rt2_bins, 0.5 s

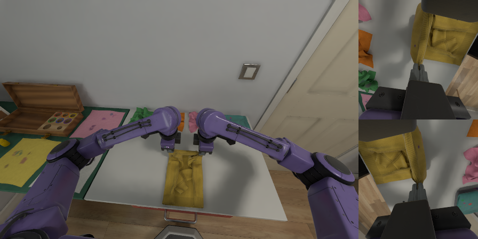R 446 -62 937, 6 0 -100, 100 2 6, 3. L 444 79 937, 7 0 -100, -100 -2 -7, 4. Base. Head 6 46. Camera 131 8 1455, 69 7 -72, 10 -100 0

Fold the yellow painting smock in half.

0 80 128 117 128 109 128 239 80 128 117 127 109 128 241 128 128 128 128 128
